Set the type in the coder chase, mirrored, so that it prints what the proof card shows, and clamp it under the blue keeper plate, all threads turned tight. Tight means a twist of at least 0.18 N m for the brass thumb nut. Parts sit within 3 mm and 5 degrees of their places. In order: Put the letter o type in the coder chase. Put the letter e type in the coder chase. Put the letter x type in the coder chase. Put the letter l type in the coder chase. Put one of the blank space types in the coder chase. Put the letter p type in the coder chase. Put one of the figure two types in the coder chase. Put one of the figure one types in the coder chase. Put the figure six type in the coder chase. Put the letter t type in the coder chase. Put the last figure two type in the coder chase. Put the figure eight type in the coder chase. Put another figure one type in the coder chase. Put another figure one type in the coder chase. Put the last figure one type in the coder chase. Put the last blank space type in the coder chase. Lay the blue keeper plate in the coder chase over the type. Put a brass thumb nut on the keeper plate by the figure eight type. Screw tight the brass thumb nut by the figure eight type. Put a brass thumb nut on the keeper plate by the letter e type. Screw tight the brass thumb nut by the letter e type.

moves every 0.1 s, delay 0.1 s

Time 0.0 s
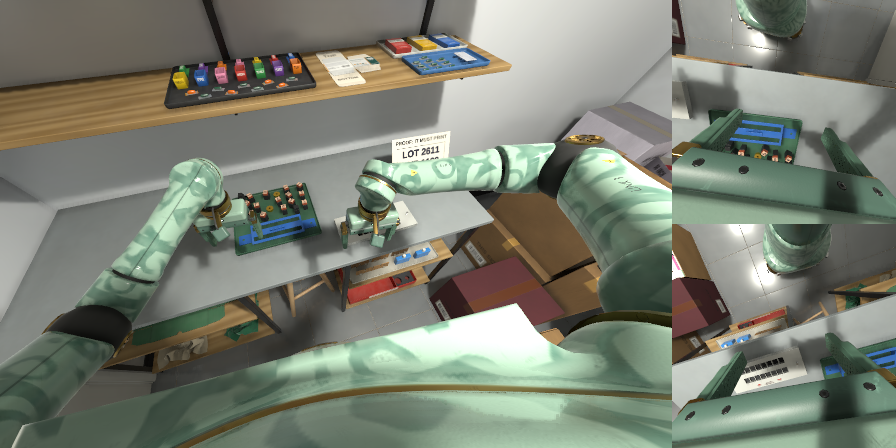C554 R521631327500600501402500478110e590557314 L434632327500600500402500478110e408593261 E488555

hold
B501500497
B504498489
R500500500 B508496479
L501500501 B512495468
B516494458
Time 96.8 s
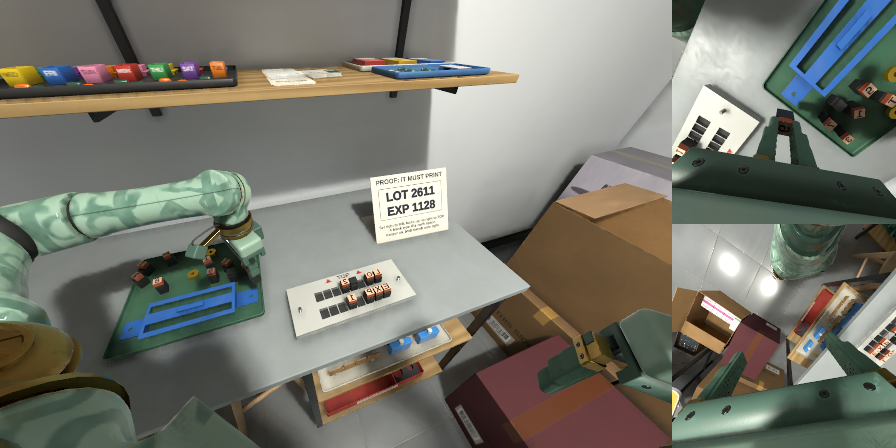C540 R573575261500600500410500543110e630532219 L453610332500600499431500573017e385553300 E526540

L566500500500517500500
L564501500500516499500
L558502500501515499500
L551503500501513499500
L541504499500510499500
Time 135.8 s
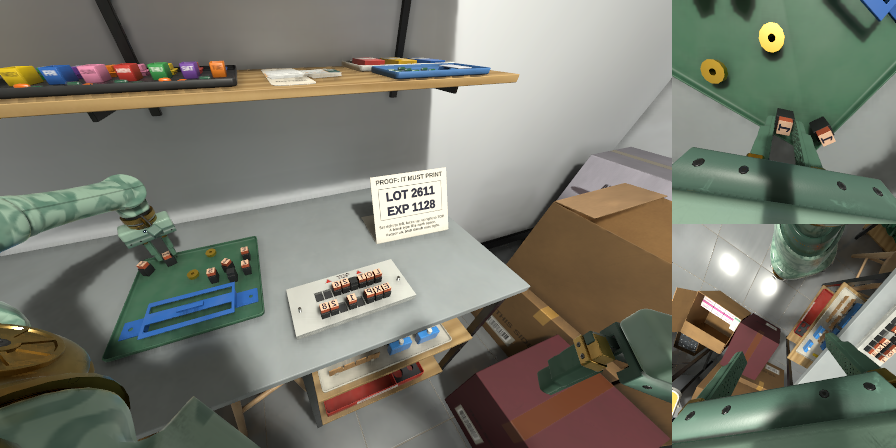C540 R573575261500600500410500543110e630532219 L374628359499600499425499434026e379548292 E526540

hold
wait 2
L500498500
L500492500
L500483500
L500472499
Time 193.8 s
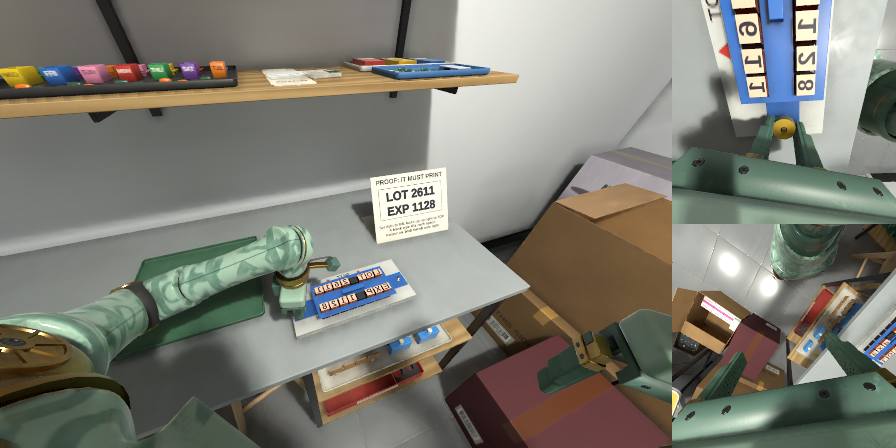C540 R573575261500600500410500543110e630532219 L478629318500600500495500400027e411593299 E526540

L501500499500540500500
L501500499500523500500
L501500499500509500500
hold
hold
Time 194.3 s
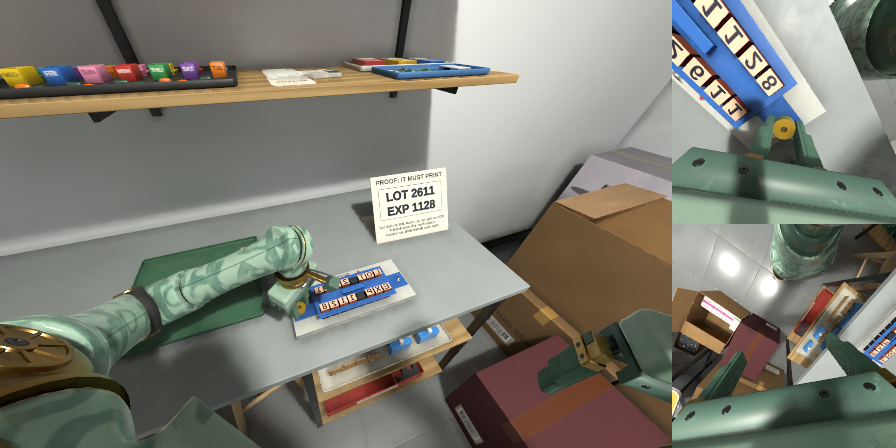C540 R573575261500600500410500543110e630532219 L478629318500600500450500414027e412595298 E526540

L501500499500500500510
hold
hold
hold
L499500500500492500500
L499500500500478500500
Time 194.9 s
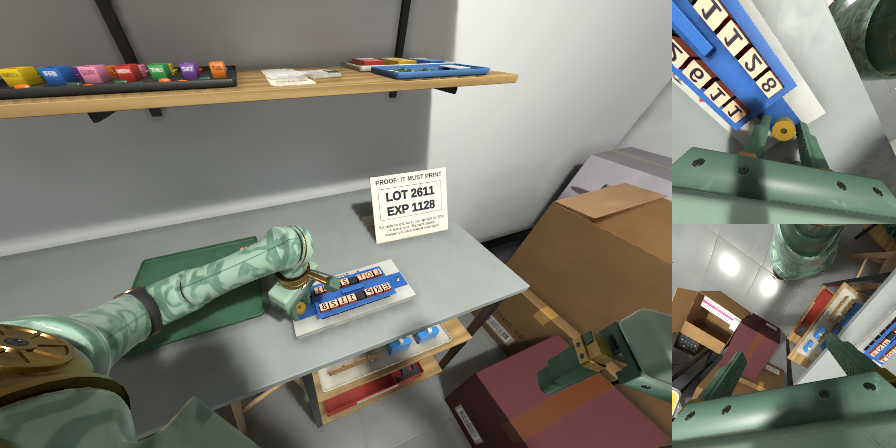C540 R573575261500600500410500543110e630532219 L478629318500600500450500414037e413596298 E526540

L500500500500463500500e497495504
L500499499500451500500
L500499500500445500500e496491506
L500499500500443500500
L500499500500443500500
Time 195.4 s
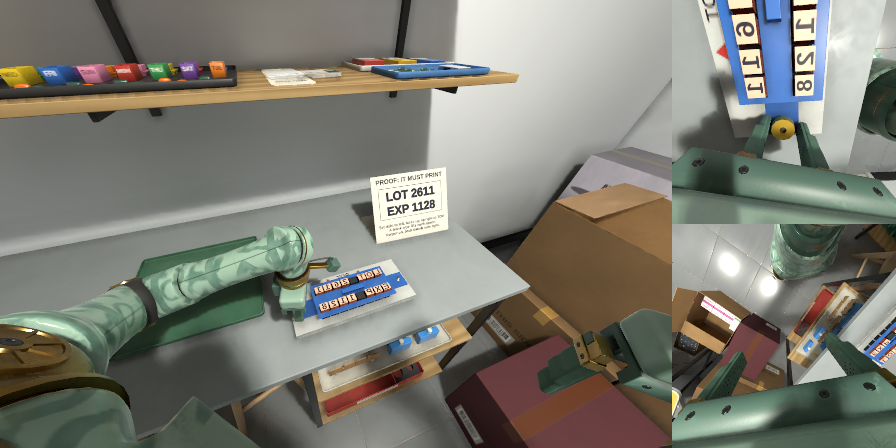C540 R573575261500600500410500543110e630532219 L478629318500600499506499400037e411592300 E526540

L499500500500443500500e496492505
L500500500500443500500
L500499499500443500500
L500499500500443500500e498493505
L500499500500443500500
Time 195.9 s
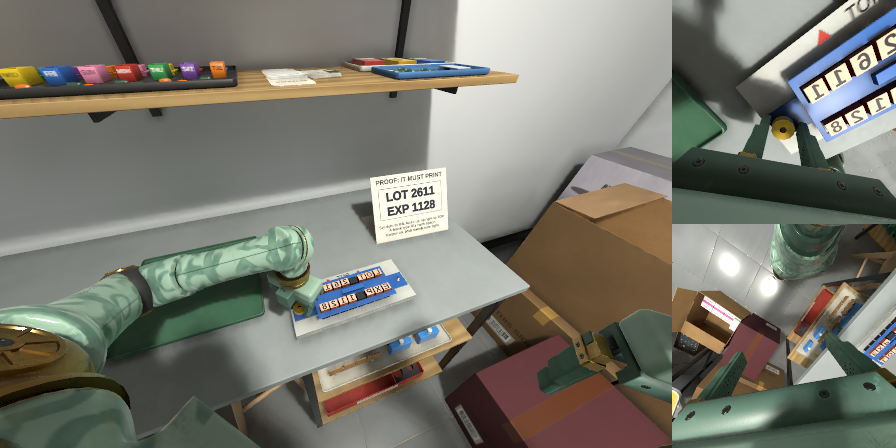C540 R573575261500600500410500543110e630532219 L478629318500600499593500464037e409587304 E526540

L500499500500442500500
L499499499500443500500e498494503
L500500499500443500500
L500500500500443500500
L500499500500443500500
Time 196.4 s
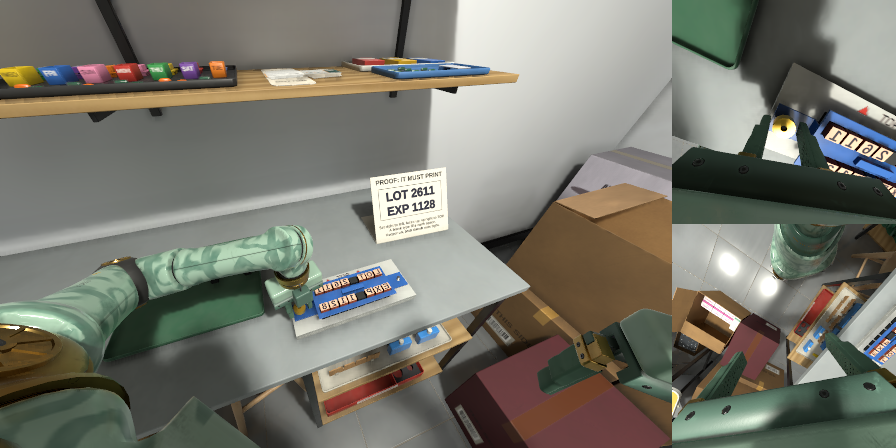C540 R573575261500600500410500543110e630532219 L478629318500600499585500553037e408584306 E526540

L500499500500443500500e499495503
L500500499500443500500
L500500499500443500500
L499499500500443500500
L499499501500443500500e499496502
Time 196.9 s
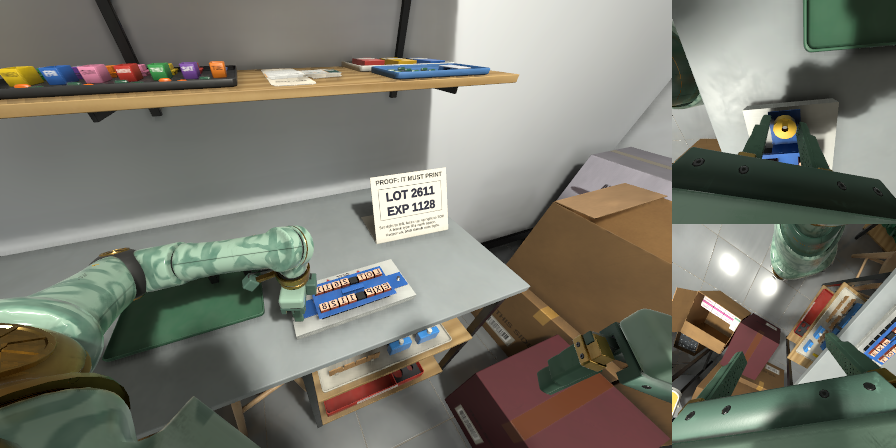C540 R573575261500600500410500543110e630532219 L478629318500600500487500599037e407580308 E526540

L500499500500443500500
L501499499500443500500
L500499500500443500500
L500500500500443499500e498497501
L500500500500447499500
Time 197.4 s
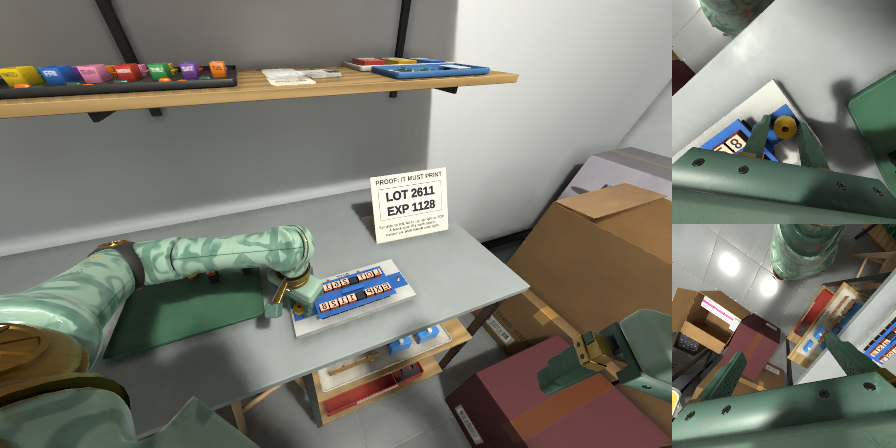C540 R573575261500600500410500543110e630532219 L478629318499600500408499540037e407577309 E526540

L500500499500456500500
L500499499500471500463
L499499500500487500500
L501499500
hold
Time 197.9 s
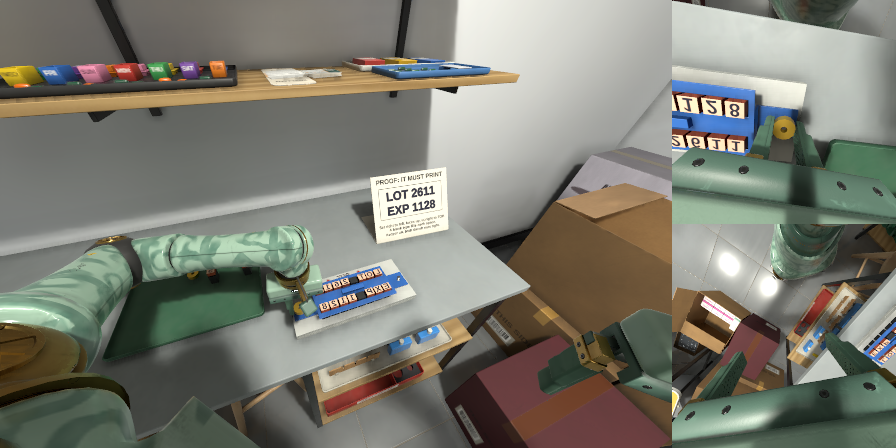C540 R573575261500600500410500543110e630532219 L478629318499600499403499475027e407576310 E526540

L501499500500508499500
L501499500500522499500
L501499500500538500500
L501499500500550500500e502506497
L501499500500556499500
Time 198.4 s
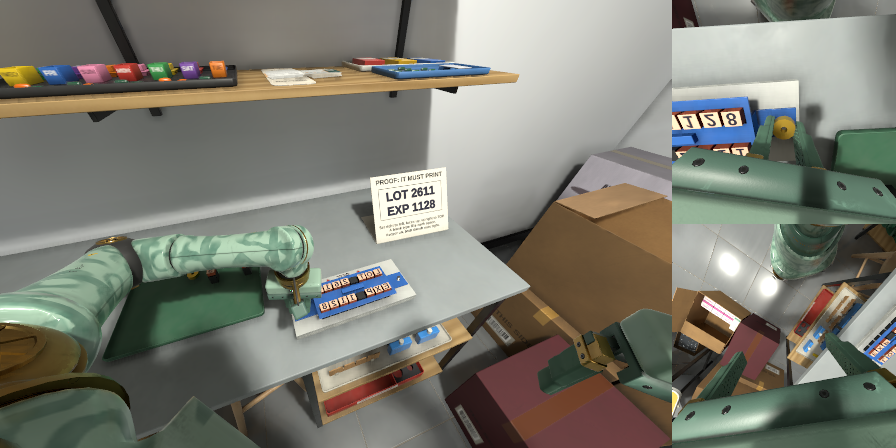C540 R573575261500600500410500543110e630532219 L478629318499600500400499495027e407576310 E526540

L501499500500558500500
L501499500500558500500
L501499500499557500500e501507496
L501499500499558500500
L501499500500558500500
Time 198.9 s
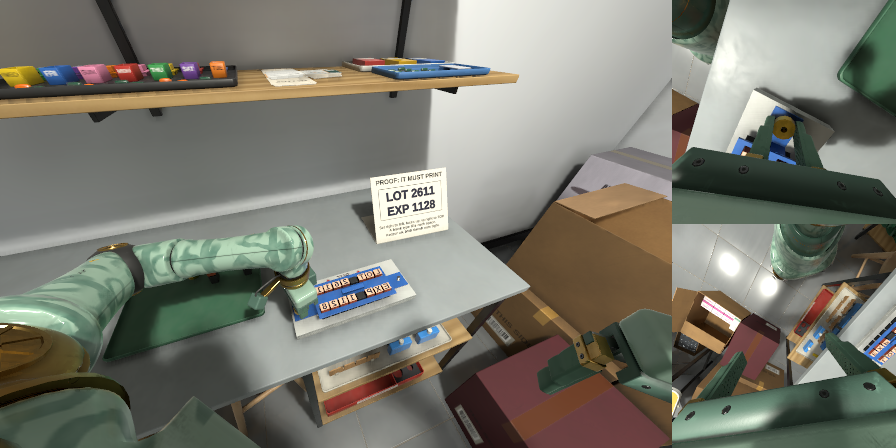C540 R573575261500600500410500543110e630532219 L478629318499600500451500587027e407579308 E526540

L501499500500557500500
L501499500500558500500e501507497
L501499499500558500500
L500499499500558500500
L500499499499558500500e502507496
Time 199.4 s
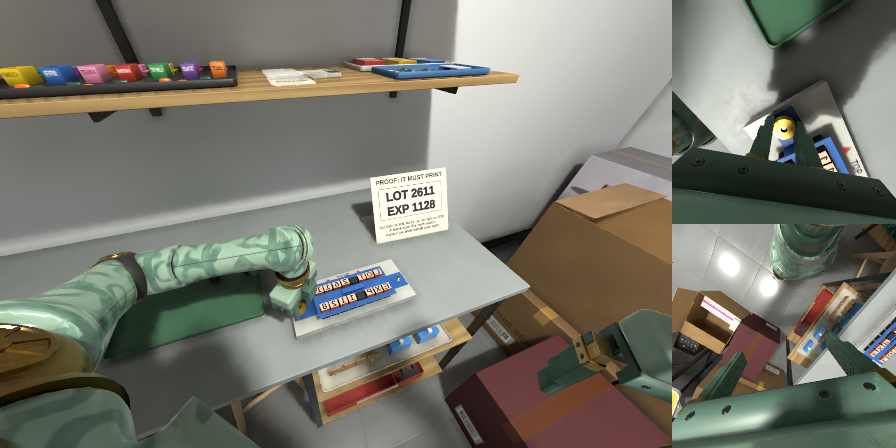C540 R573575261500600500410500543110e630532219 L478629318499600500540500592027e408582306 E526540

L500499499499558500500
L500499499500558500500
L500499499500557500500e503507496
L500499499500557500500
L500499499500557500500
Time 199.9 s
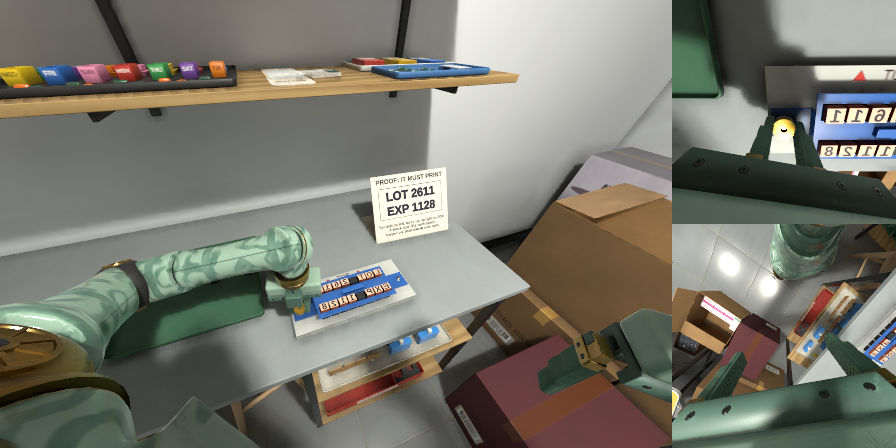C540 R573575261500600500410500543110e630532219 L478629318500600500600500501027e408586304 E526540

L500499499500558500500e503508495
L500499499500558500500
L500499499500557500500e504509494
L500499499500557500500
L500499499500557500500e505510493
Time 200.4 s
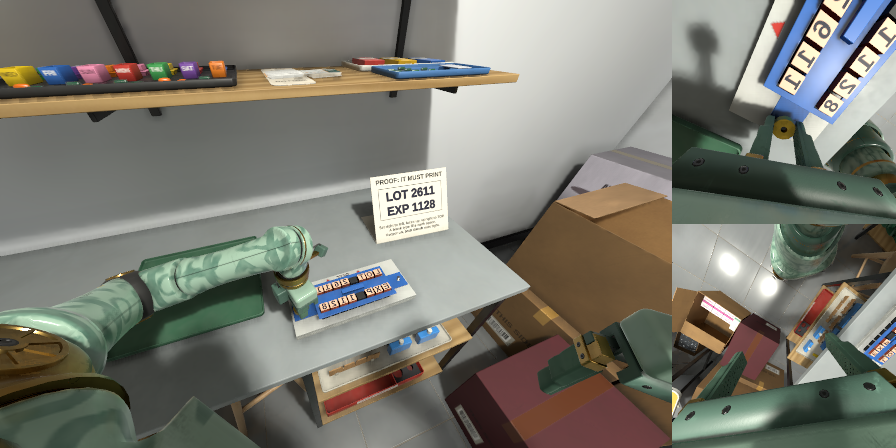C540 R573575261500600500410500543110e630532219 L478629318500600500551500414027e410590301 E526540

L500499499500557500500
L500499499500552500500
L500500499500544500500e504508495
L500500499500529500500
L500499499500514500500
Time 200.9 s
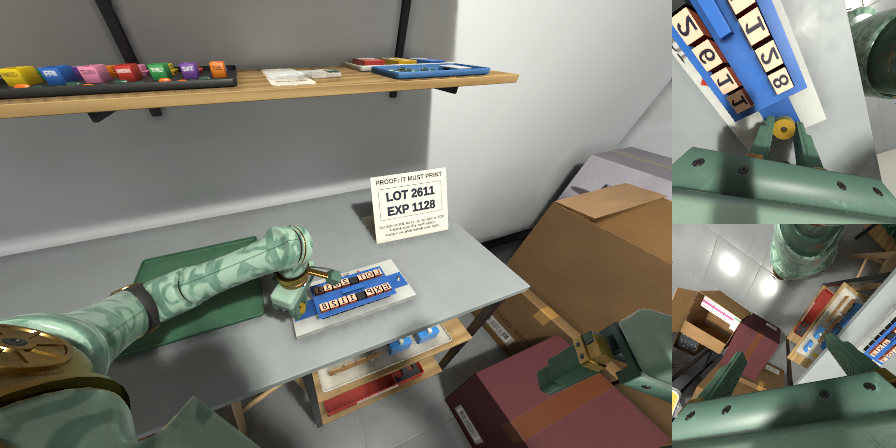C540 R573575261500600500410500543110e630532219 L478629318500600500460500408027e412594298 E526540

hold
hold
L500499499500500500510
hold
hold
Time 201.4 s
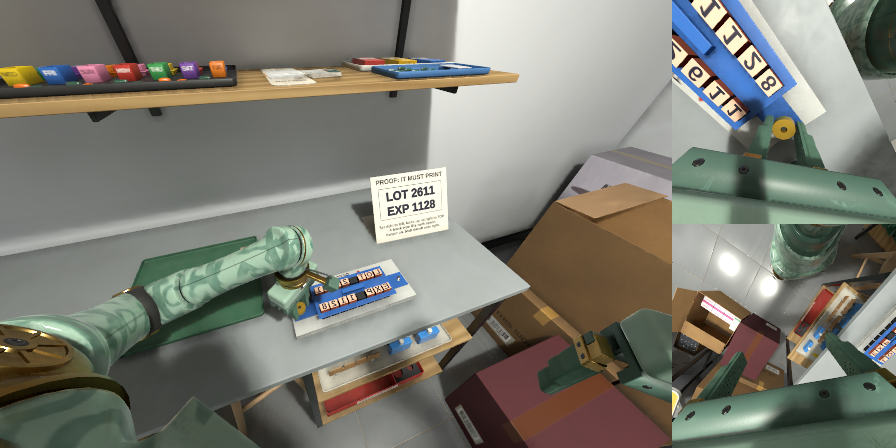C540 R573575261500600500410500543110e630532219 L478629318500600499449499414037e412595298 E526540

hold
L499500500500497500500
L499500500500485500500
L500500500500470500500e498495503
L500499500500456500500
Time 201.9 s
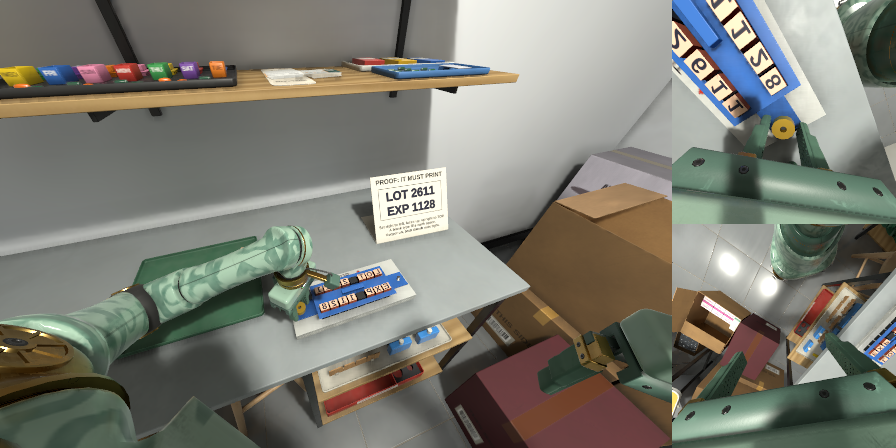C540 R573575261500600500410500543110e630532219 L478629318500600499456499410037e412594298 E526540

L500499500500447500500e497491506
L500500500500444500500
L500500500500443500500
L500499500500443500500e497492506
L500499500500443500500
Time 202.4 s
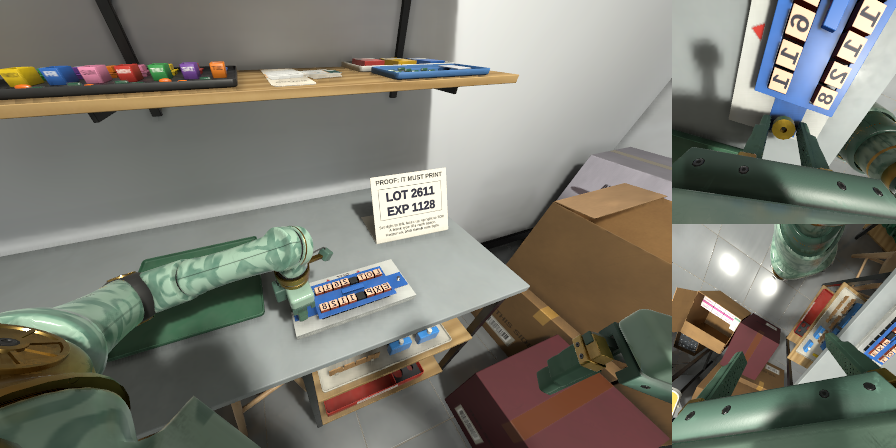C540 R573575262500600500410500543110e630532219 L478630318500600499554500416037e410590302 E526540

L500499499500443500500
L499499500500443500500e498493504
L500500499500443500500
L500500500500443500500
L500499500500443500500
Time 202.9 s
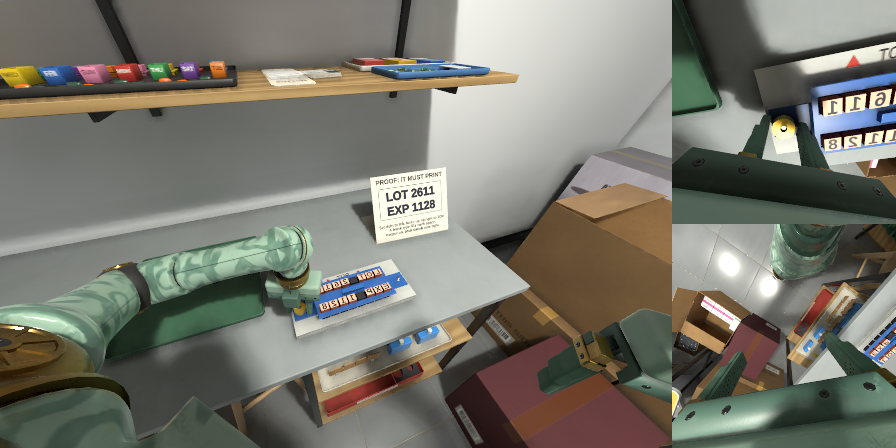C540 R573575261500600500410500543110e630532219 L478630318500600500600500504037e408586304 E526540

L500499500500442500500e499494504
L500499499500442500500
L500500499500443500500
L500500500500443500500e499495503
L500500500500443500500
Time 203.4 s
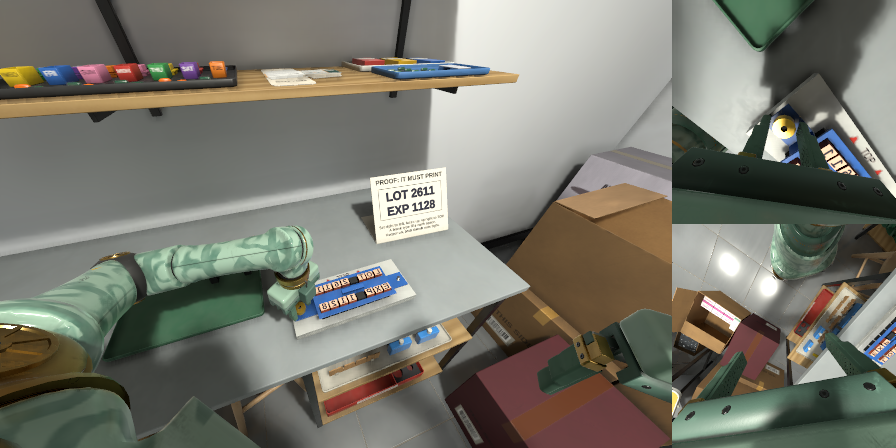C540 R573575261500600500410500543110e630532219 L478630318500600500547500588037e407582306 E526540

L500499500500443500500
L500499499500443500500
L500499500500443500500e499496502
L500500500500443500500
L500500500500443500500
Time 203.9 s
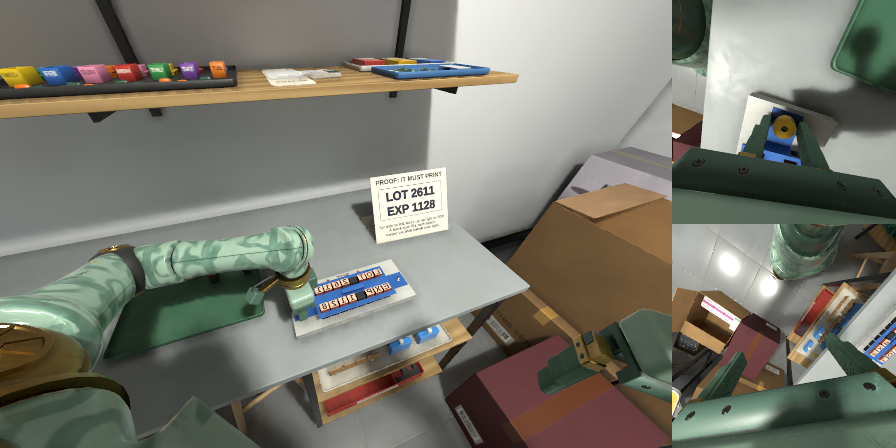C540 R573575261500600500410500543110e630532219 L478629318499600500457500590037e407579308 E526540

L499499500500443500500
L500499499500443499500e498497501
L500499499500444499500
L500500499500452500500
L500499500500463500463
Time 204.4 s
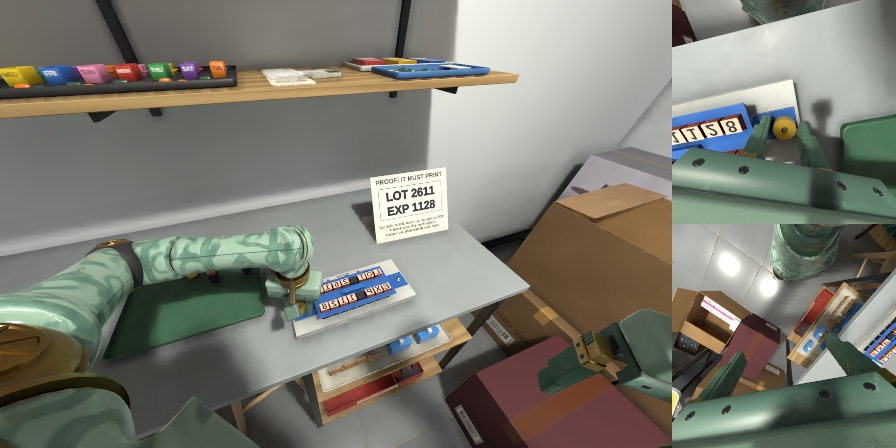C540 R573575261500600500410500543110e630532219 L478629318500600500400500501037e407577309 E526540

L500499500500479500500
hold
hold
L501499499500503499500
L501499499500515499500
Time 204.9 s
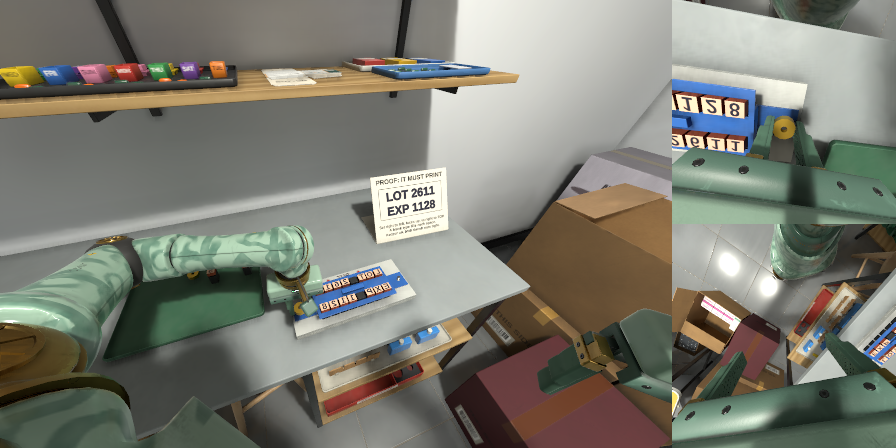C540 R573575261500600500410500543110e630532219 L478629318499600500403499475027e407576310 E526540

L501499499500530500500
L501499499500544500500e501506497
L501500499499553500500
L500500499499557500500
L500500499500558500500
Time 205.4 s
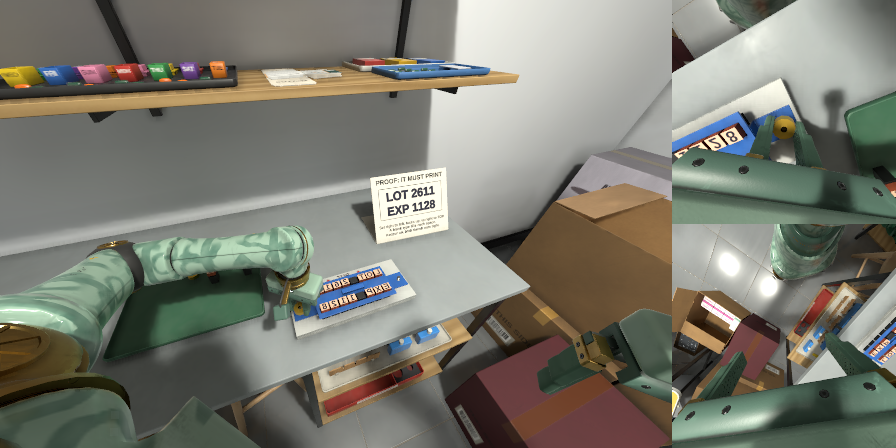C540 R573575261500600500410500543110e630532219 L478630318499600500405500532027e407578309 E526540

L500500499500558500500e501507497
L500500499499558500500
L500500499500558500500
L500500500500558500500
L500500500500557500500e502507496
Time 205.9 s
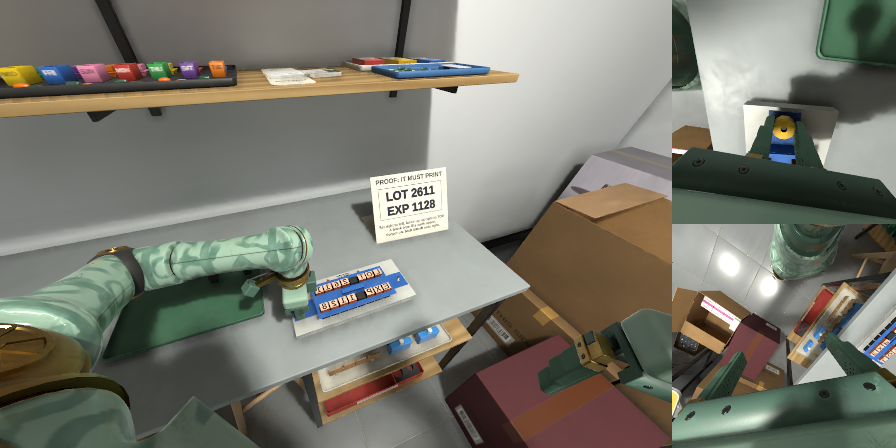C540 R573575261500600500410500543110e630532219 L478629318500600500491500600027e407580308 E526540

L500500500500557500500
L500500500500557500500
L500500499500557500500e502506496
L500500499500557500500
L500500500500557500500
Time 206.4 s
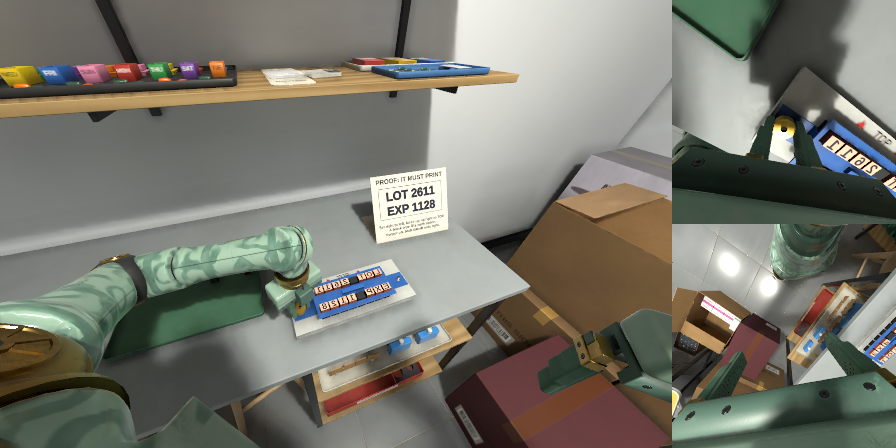C540 R573575261500600500410500543110e630532219 L478630318500600500581500559027e408583306 E526540

L500500500500558500500e503508496
L500500500500557500500
L500500500500557500500
L500500500500558500500e504508495
L500500500500558500500
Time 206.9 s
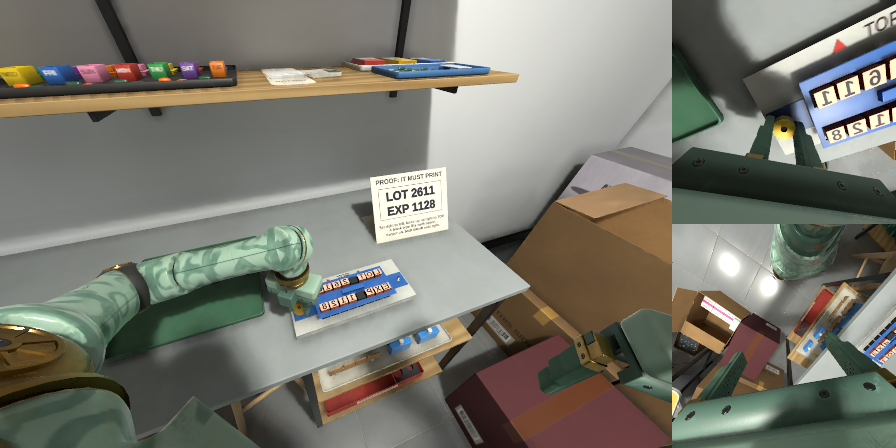C540 R573575261500600500410500543110e630532219 L478629318500600499592500461027e408586304 E526540

L500500500500557500500e504509494
L500500500500557500500
L500500500500557500500e504510493
L500500499500557500500
L500500499500556500500
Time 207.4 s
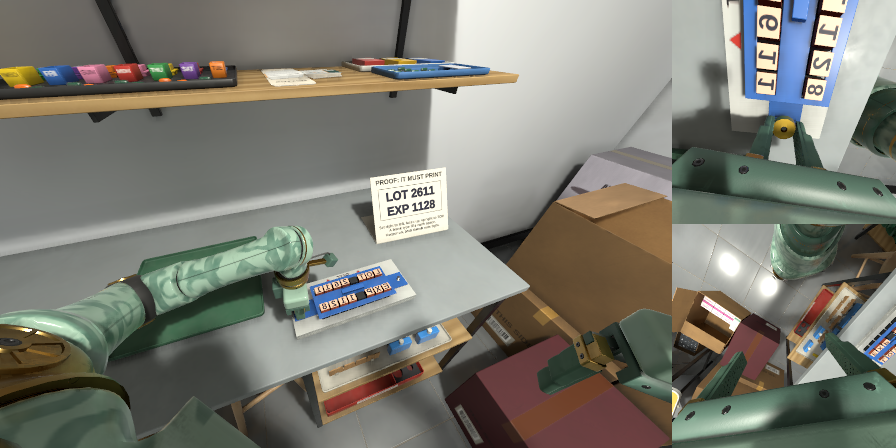C540 R573575261500600500410500543110e630532219 L478630318500600499513499401027e410591301 E526540

L500500499500548500500e504509494
L500500499500537500500
L500500499500521500500
L500500499500508500500
hold
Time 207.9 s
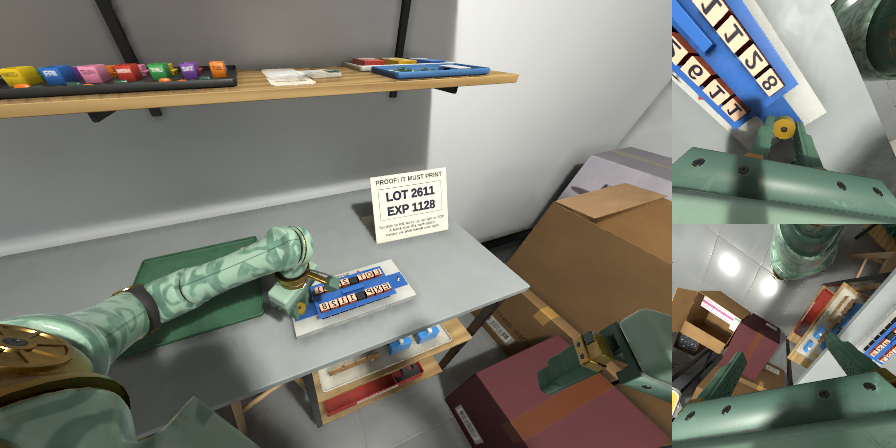C540 R573575261500600500410500543110e630532219 L478630318500600499450499414027e412595298 E526540

hold
L500500499500500500510
hold
hold
hold
L500499500500498500500
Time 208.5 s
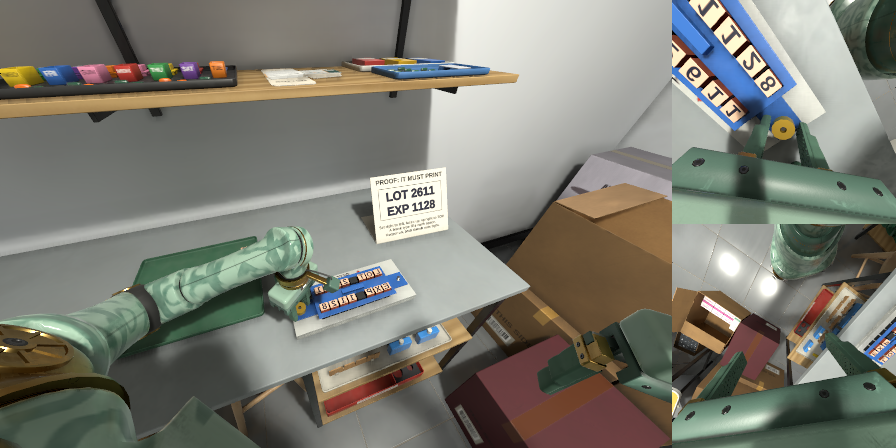C540 R573575261500600500410500543110e630532219 L478630318500600499449499414037e412595298 E526540

L500499500500485500500
L500499500500470500500
L499500501500456500500e496494504
L499500500500448500500
L500499499501444500500e496492505
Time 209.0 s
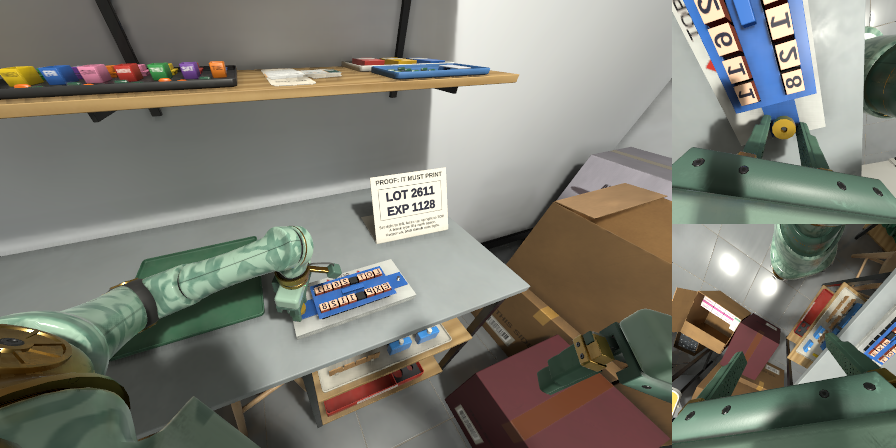C540 R573575261500600500410500543110e630532219 L478630318500600499486499401037e411592300 E526540

L500499500501443500500
L500500500500442500500
L500500500500443500500e498493505
L500499500500443500500
L500499499500443500500
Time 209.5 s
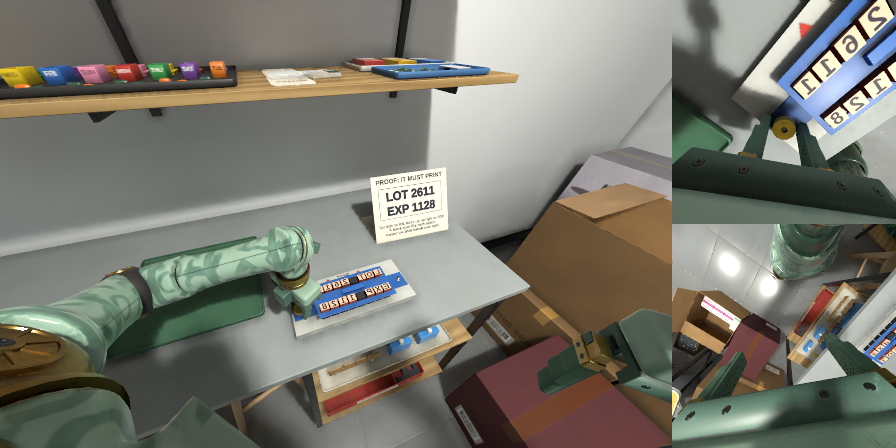C540 R573575261500600500410500543110e630532219 L478630318499600500584500445037e409588303 E526540

L500499499500443500500e498494504
L500499500500443500500
L500500500500443500500
L500500500500443500500e498494503
L500499499500443500500
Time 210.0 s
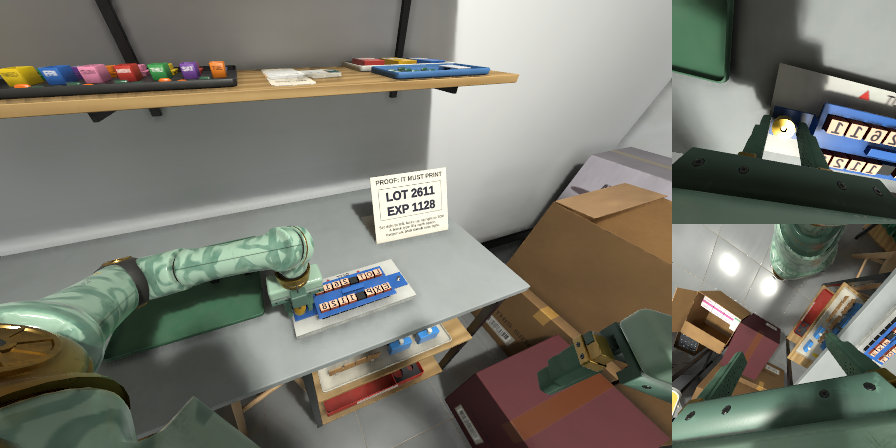C540 R573575261500600500410500543110e630532219 L478630318500600499594501534037e408584305 E526540

L499499500500443500500
L500499500500443500500e499495503
L500500500500443500500
L500500499500443500500
L500499500500442500500
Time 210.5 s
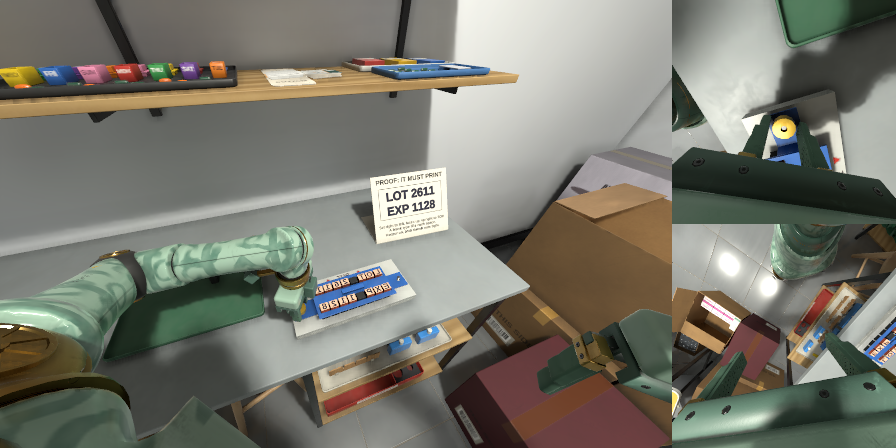C540 R573575261500600500410500543110e630532219 L478630318500600500508500600037e407581307 E526540

L500499500500443500500e500497502
L500500500500443500500
L500500499500443500500
L500499500500443500500
L500499499500443500500
